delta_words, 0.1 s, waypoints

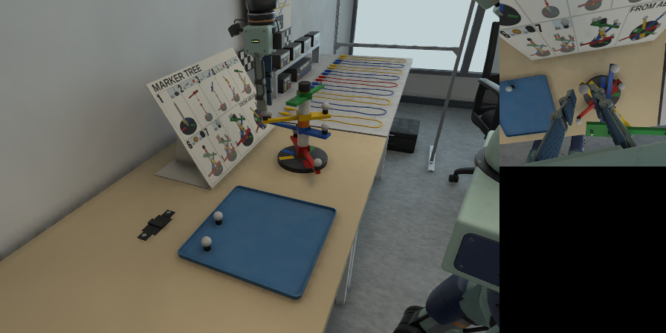R 22 297 826, 0 100 -1, 35 1 94, 31. Base. Camera 491, -3 51 86, 100 5 0

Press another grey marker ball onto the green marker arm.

R left 7 up 16 near 15 tipaway 1 B501500500
